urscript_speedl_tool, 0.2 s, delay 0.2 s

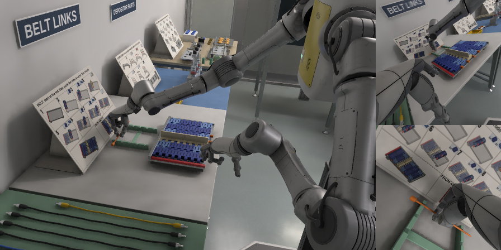R -252 701 1158, 0 100 -1, -99 0 17, 0, tips 17 41 134, 18 57 136, 7 47 75, -11 44 66. L 149 604 841, 4 97 26, 85 10 -52, 104, tips 9 10 133, 26 -110 135, 7 -113 135, -11 -44 71. Base. Camera 729, 3 48 87, 100 -6 0

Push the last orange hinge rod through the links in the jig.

speedl(in_tool([0.000, 0.001, -0.021, 0.00, 0.00, 0.00]), a=5) # right
rq_move(255) # right
set_thumb([0.000, 0.000, 0.000]) # right
set_index([0.000, 0.000, 0.000]) # right
set_middle([0.000, 0.000, -0.007]) # right
set_ring([0.000, 0.005, -0.005]) # right
speedl(in_tool([0.000, 0.000, 0.000, 0.00, 0.00, 0.00]), a=5) # left
rq_move(0) # left
set_thumb([0.000, 0.000, 0.000]) # left
set_index([0.000, 0.000, 0.000]) # left
set_middle([0.000, 0.000, 0.000]) # left
set_ring([0.000, 0.000, 0.000]) # left
set_base([0.000, 0.000, 0.00])
